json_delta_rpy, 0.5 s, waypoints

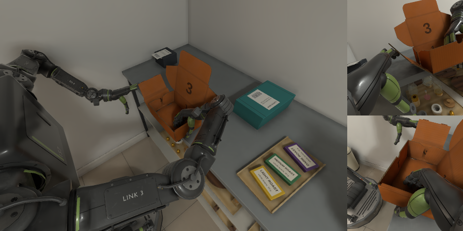R 486 -60 846, -47 -1 -88, -1 100 0, 63, tips 15 8 125, 21 85 125, 4 86 125, -13 86 121, -28 88 109. L 414 219 851, 49 -49 -72, -81 4 -58, 96, tips 15 36 107, 20 -129 107, 5 -130 108, -13 -131 105, -30 -123 85. Base. Camera 249 -404 1428, 34 56 -75, 81 -58 -7

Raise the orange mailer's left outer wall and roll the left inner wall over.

{"right": {"position": {"x": -3.1, "y": -4.3, "z": -13.5}, "rotation": {"roll": -2.6, "pitch": 1.4, "yaw": -0.3}, "thumb": {"thumb_x": 0.3, "thumb_y": -0.6, "thumb_z": 0.1}, "index": {"index_x": -0.1, "index_y": -0.3, "index_z": 0.2}, "middle": {"middle_x": 0.1, "middle_y": -0.2, "middle_z": 0.0}, "ring": {"ring_x": -5.0, "ring_y": 1.0, "ring_z": 3.0}, "little": {"little_x": 0.3, "little_y": -0.6, "little_z": 0.1}}, "left": {"position": {"x": -0.5, "y": -1.9, "z": 1.2}, "rotation": {"roll": 0.1, "pitch": 0.5, "yaw": -0.5}, "thumb": {"thumb_x": -0.5, "thumb_y": 0.1, "thumb_z": -0.2}, "index": {"index_x": 2.0, "index_y": -1.3, "index_z": -0.4}, "middle": {"middle_x": 0.1, "middle_y": 0.0, "middle_z": 0.0}, "ring": {"ring_x": 0.1, "ring_y": -0.1, "ring_z": -0.1}, "little": {"little_x": -0.3, "little_y": -1.6, "little_z": -2.3}}, "base": {"forward": 0.1, "left": 0.0, "turn_left": 0.0}}
